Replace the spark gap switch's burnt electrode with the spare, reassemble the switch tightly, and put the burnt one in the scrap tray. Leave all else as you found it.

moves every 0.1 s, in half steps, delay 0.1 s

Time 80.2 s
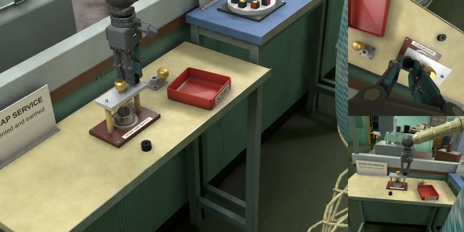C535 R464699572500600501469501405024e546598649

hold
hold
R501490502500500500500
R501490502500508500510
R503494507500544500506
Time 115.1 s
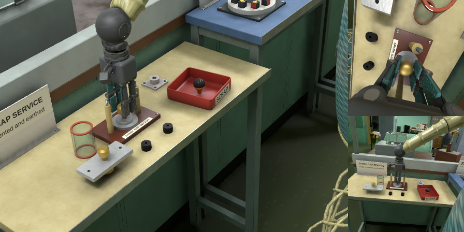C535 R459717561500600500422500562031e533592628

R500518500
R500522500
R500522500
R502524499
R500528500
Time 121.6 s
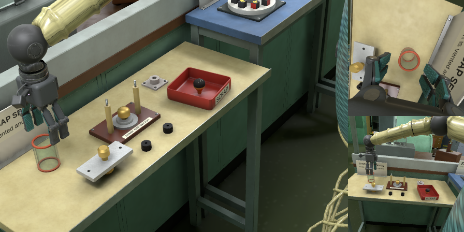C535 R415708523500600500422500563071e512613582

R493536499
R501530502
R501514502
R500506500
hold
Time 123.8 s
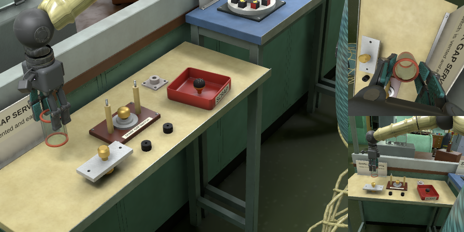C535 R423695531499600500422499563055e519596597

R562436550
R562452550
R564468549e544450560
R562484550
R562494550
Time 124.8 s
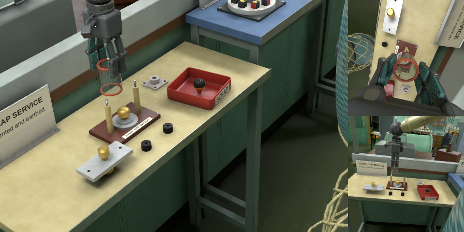C535 R456684558500600500422500563055e541577629

R516554513
R506562504e487522499
R502564499e482524492
R500558500
R500548500
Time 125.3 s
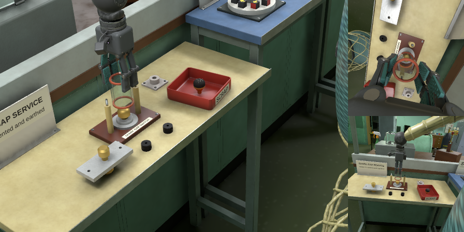C535 R459698561500600500422500563055e539582630

R500530500
R500512500
hold
R502500499
hold
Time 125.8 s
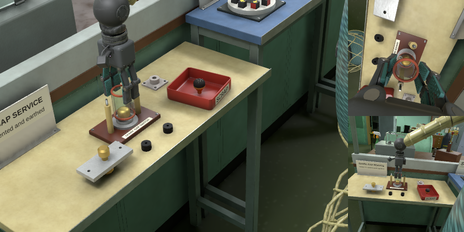C535 R459705561500600500422500563055e537586629

hold
R499500498
hold
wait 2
R500504500
R498510501
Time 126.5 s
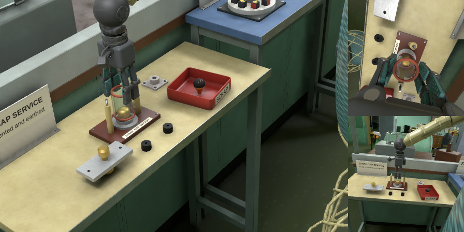C535 R459705561500600500422500563055e537586629

R497518499
R499522498
R502516499
R500506500
R500504500
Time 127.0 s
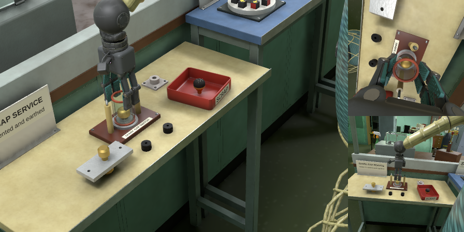C535 R459710561500600500422500563055e535588629

hold
hold
R500504500500500500512
hold
hold
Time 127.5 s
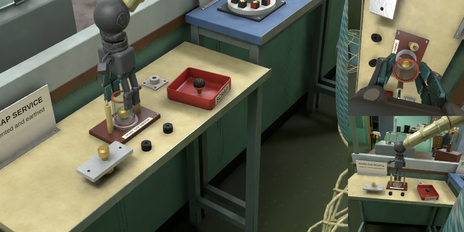C535 R459710561500600500422500563067e535589629

hold
hold
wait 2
R500492500
R500480500
R501458497
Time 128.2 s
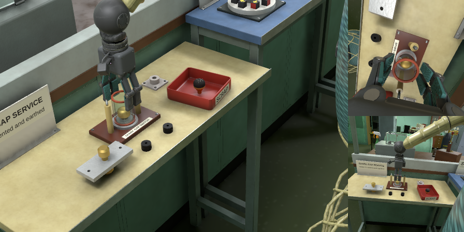C535 R459709561500600500422500563067e536588629

R501442491500500500497
R496444474
R492458454
R488476429
R484492414
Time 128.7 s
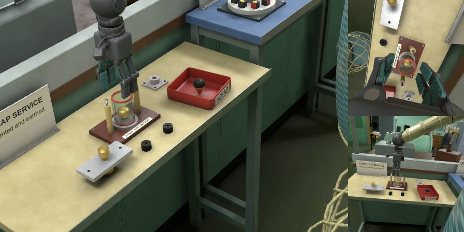C535 R458696553500600500422500563064e535582624

R484500405e465502430
R484502405e466504428
R484510405e464512428
R483522407e464520428
R485540416
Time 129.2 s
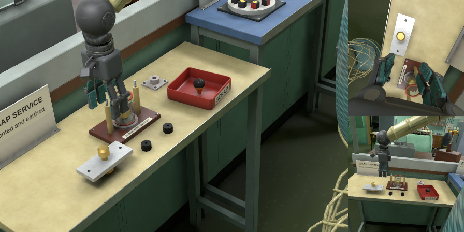C535 R454697530500600500422500563064e527584608

R488550429
R492540456499498503500
R496522480
R500510494
R501504497
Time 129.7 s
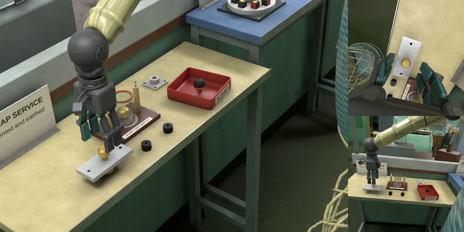C535 R451707514500600500422500562064e520591594

hold
hold
hold
hold
hold
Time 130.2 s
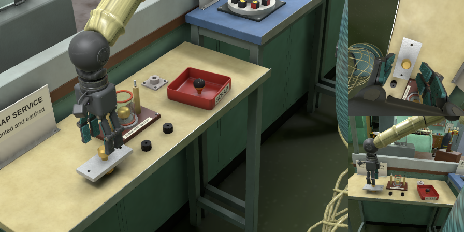C535 R451707514499600500422500562064e520591594

R500508500500500500479
R500518500
R500532500
R500540500
R500532500
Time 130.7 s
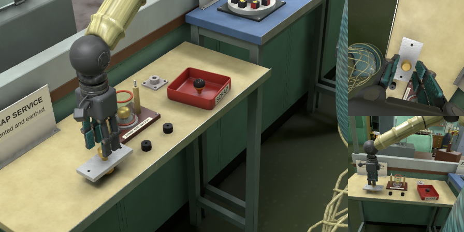C535 R451712514500600500422500562043e518595593

R500516500
R500504500
hold
R500500500500502500460
R500500500500502500460
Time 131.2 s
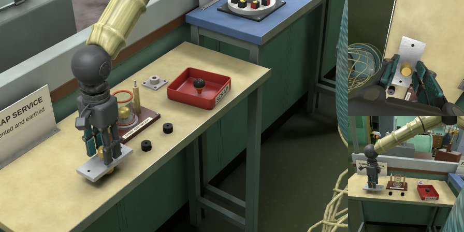C535 R451716514500600500422500563043e518597593

R500500500500500500460
R500498500500498500469
hold
hold
hold
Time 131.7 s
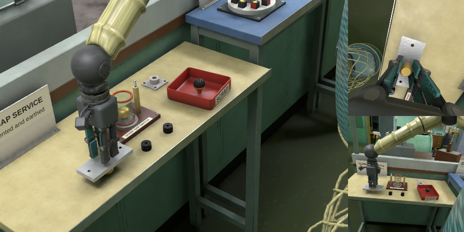C535 R451716514500600500422500562025e518597593

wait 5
R500492500
R501484502
R503466507
R505446517
R506428536
R510422556e533448547
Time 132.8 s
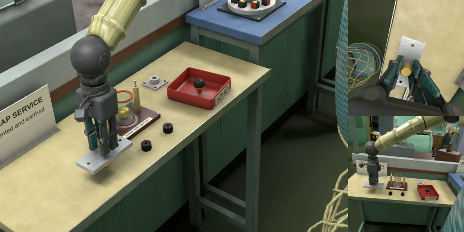C535 R451709516499600500422500562025e520593596

R512420571e541444557
R515422578
R517428582
R515436584
R515456583
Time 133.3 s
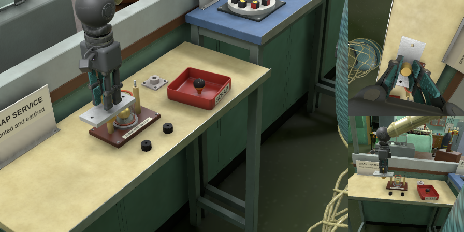C535 R454689535499600500422500562025e531579613

R514476581
R512500577
R511518569
R510532550
R506536530e501512513
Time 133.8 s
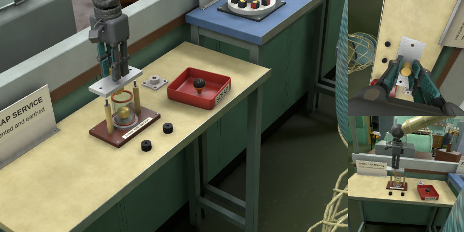C535 R458686556500600499422500562025e541577629

R504528514
R501514502
R502504499
hold
R500496500
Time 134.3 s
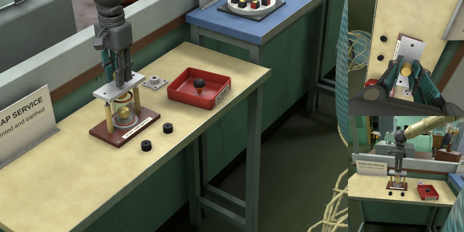C535 R459693561500600500422500562024e540580631

R500496500
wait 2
R503498501500502500500
R503500501
R503504501
R502508499
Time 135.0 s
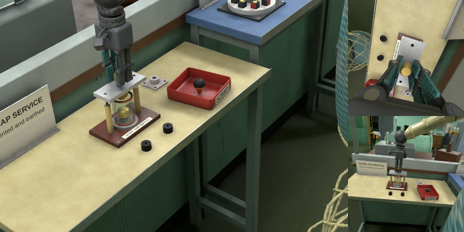C535 R459694561500600500422500563024e540580631

R499508498
R499502498
R500498500
hold
R502496499
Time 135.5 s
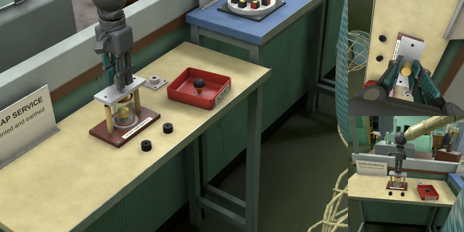C535 R459696561500600500422500563024e540581631

hold
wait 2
R500504500
R500512500
R500514500
R500508500
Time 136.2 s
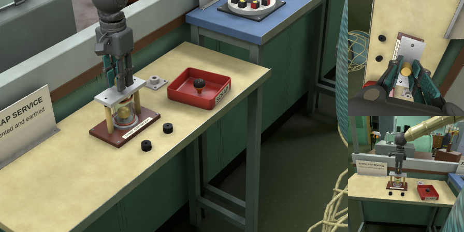C535 R459698561500600500422500563024e539583631

R501500497
R501500497
hold
R502496499
hold
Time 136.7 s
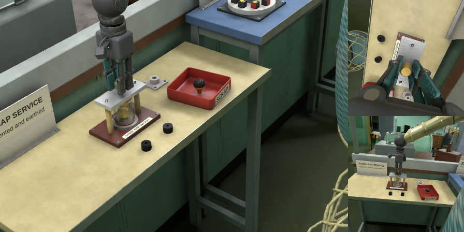C535 R459699561500600500422500563025e539583630

R503496501
R501496502
R498496501
R499500498
R501502497
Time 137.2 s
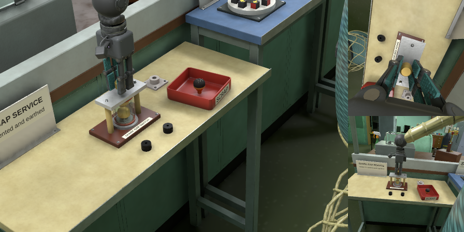C535 R459699561500600499422500563025e539583631

hold
hold
R500504500500500500513
hold
hold
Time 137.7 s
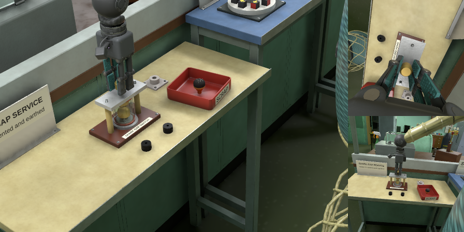C535 R459700561500600500422500563038e539584630

hold
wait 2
R502492499
R502482499
R501464497
R502452495
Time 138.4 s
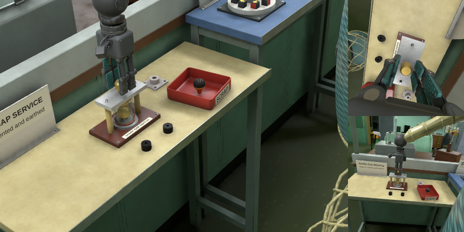C535 R459697561500600500422500563038e540581631

R509458479
R516474461500500500526
R527490439
R533504423
R537524417
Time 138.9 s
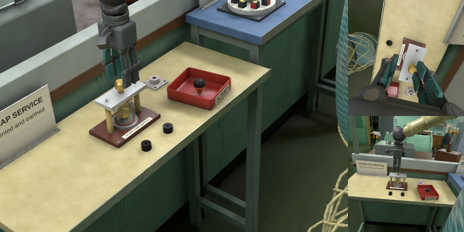C535 R463689553500600500422500563056e540577627

R536544420e470500448
R529562434
R519574453500498500500
R511578474
R505578491
